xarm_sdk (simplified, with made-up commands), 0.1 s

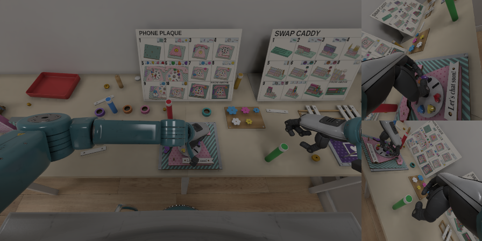R 343 -352 937, 0 0 -100, 87 50 0, 13, tips 18 27 106, 18 66 108, 6 44 74. L 393 -65 819, 1 0 -100, -69 72 -1, 3, tips 18 -33 106, 18 -58 108, 6 -44 63. Base. Head 0 57. Camera 125 0 1388, 54 0 -84, 0 -100 0
right.set_servo_cartesian([343.2, -351.8, 936.9, 179.9, 0.0, 119.9])
right.set_gripper_position(117)
right.move_thumb(17.5, 27.0, 106.3)
right.move_index(17.6, 66.5, 107.6)
right.move_middle(6.2, 43.9, 74.4)
left.set_servo_cartesian([392.7, -65.3, 819.0, -179.2, 0.4, -136.0])
left.set_gripper_position(23)
left.move_thumb(17.8, -33.5, 106.2)
left.move_index(18.5, -58.1, 108.2)
left.move_middle(6.0, -44.2, 62.7)
base.move(0.0, 0.0, 0.0)
head.move(0.0, 57.2)

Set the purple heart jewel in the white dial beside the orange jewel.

right.set_servo_cartesian([343.3, -351.8, 936.8, 179.9, 0.0, 119.9])
right.set_gripper_position(114)
right.move_thumb(17.5, 26.9, 106.3)
right.move_index(17.7, 67.1, 107.7)
right.move_middle(6.2, 44.1, 74.5)
left.set_servo_cartesian([392.2, -65.3, 816.0, -179.3, 0.4, -136.1])
left.set_gripper_position(0)
left.move_thumb(18.3, -37.6, 104.2)
left.move_index(19.5, -52.2, 105.3)
left.move_middle(6.0, -44.2, 62.6)
base.move(0.0, 0.2, 0.0)
